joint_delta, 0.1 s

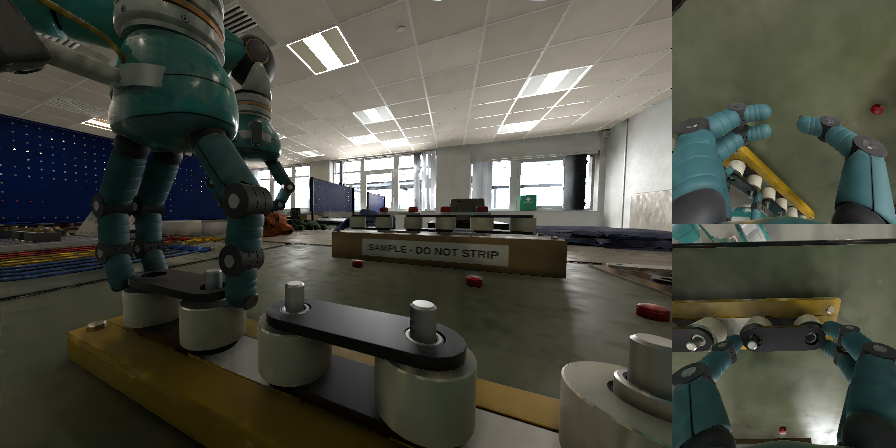R joints 139 26 -83 102 110 -80 36, 345 114 61, 0 1 -100, 38 92 1, 88, tips 0 -55 145, 12 50 147, -12 49 147. L joints 131 59 -88 86 -71 90 -5, 562 145 101, 1 1 -100, 51 -86 0, 25, tips 0 21 130, 12 -20 131, -12 -20 131. Torso joints 371. Base. Camera 184 2 102, 100 3 -5, 3 -100 0

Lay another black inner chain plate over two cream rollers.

R499502500503499501501508t500495500i500506500m500507500 L500500500500500500500499t500500500i500500500m500500500 B500500500
